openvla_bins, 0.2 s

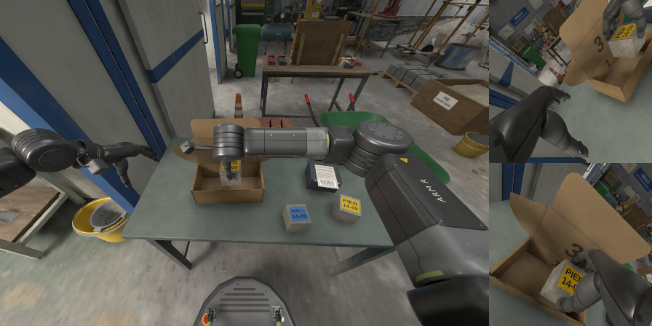R -51 15 570, 0 68 73, -2 -73 68, 65, tips 15 5 125, 21 85 126, 4 85 125, -12 85 122, -28 83 109. L -332 25 533, 4 62 78, -42 72 -55, 96, tips 15 12 123, 21 -104 125, 4 -107 126, -13 -107 122, -28 -105 102. Base. Head 0 45. Camera 599, 0 -68 -73

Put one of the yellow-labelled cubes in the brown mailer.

92 124 132 128 128 128 133 128 128 128 128 128 128 128 128 128 128 128 128 128 128 128 128 128 128 128 128 128 255 128 128 128 128 128 128 128 128 128 128 128 128 128 128 128 128 128 128 128 128
